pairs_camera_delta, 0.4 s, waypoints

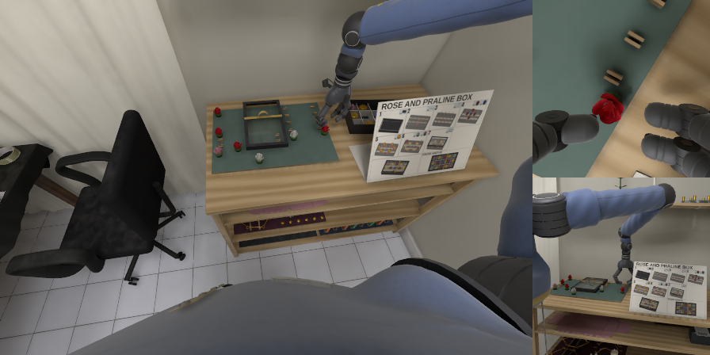R 275 -244 924, 0 55 84, 84 -45 30, 36, tips 0 -30 159, 15 28 160, -15 29 160. Base. Head -6 57. Camera 717, 0 -55 -84

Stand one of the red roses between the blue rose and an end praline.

position x=-11 y=+12 z=-3 rotation rx=-0.1 ry=-2.1 rz=-4.0 grip=-1 thumb thumb_x=+0 thumb_y=+0 thumb_z=+0 index index_x=+0 index_y=+0 index_z=+1 middle middle_x=+0 middle_y=+0 middle_z=+0 | base forward=+0 left=+0 turn_left=+0.0 | head pan=+0.1 tilt=+0.0
